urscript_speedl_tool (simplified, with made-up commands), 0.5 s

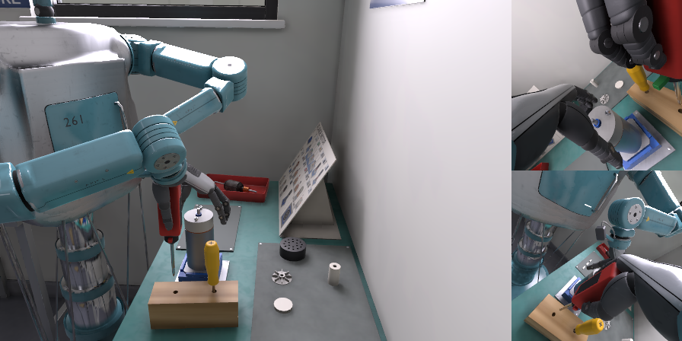R -166 364 645, 0 100 6, -5 -6 100, 36, tips 15 20 124, 24 71 125, 7 71 125. L -129 440 772, 0 100 0, -100 0 5, 96, tips 15 12 123, 24 -105 124, 7 -106 126. Base. Camera 619, 1 38 93, 100 -1 0

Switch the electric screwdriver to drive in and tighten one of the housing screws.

right: speedl(in_tool([0.000, 0.003, -0.053, 0.03, 0.00, 0.14]), a=5)
right: rq_move(198)
right: set_thumb([0.000, 0.000, 0.000])
right: set_index([0.000, 0.000, 0.000])
right: set_middle([0.000, 0.000, 0.000])
left: speedl(in_tool([0.000, 0.000, -0.049, 0.01, 0.01, 0.02]), a=5)
left: rq_move(0)
left: set_thumb([0.000, 0.000, 0.000])
left: set_index([0.000, 0.000, 0.000])
left: set_middle([0.000, 0.000, 0.000])
set_base([0.000, 0.000, 0.000])
